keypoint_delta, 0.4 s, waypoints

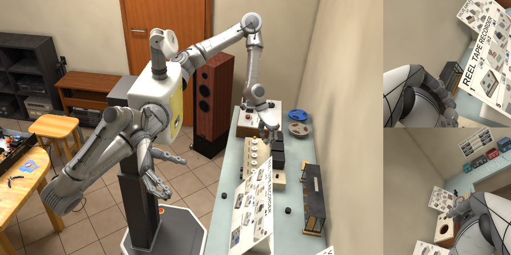R -53 695 672, 88 39 -28, -36 16 -92, 104, tips 9 -10 133, 25 112 135, 7 113 135, -11 113 131. L 344 1001 1204, 0 100 -1, -61 1 79, 13, tips 16 -36 134, 26 -65 135, 7 -64 135, -11 -47 61. Base. Camera 1305, -1 61 79, 100 1 0

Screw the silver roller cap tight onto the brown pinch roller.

R500500501500500499500500499t500500500 L497533620502500485498501518t499484495i498511496m500506498r500500500 B500500500
